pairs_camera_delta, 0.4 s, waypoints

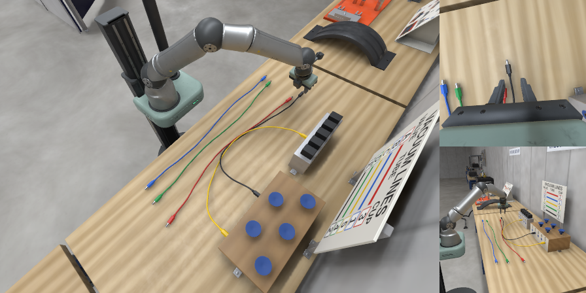R 388 -273 990, 32 25 91, 67 62 -41, 34. Base. Camera 822, -6 -51 -86

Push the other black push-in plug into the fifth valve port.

position x=+17 y=-18 z=+31 rotation rx=-0.2 ry=-2.5 rz=-5.1 | base forward=+0 left=+1 turn_left=+0.0
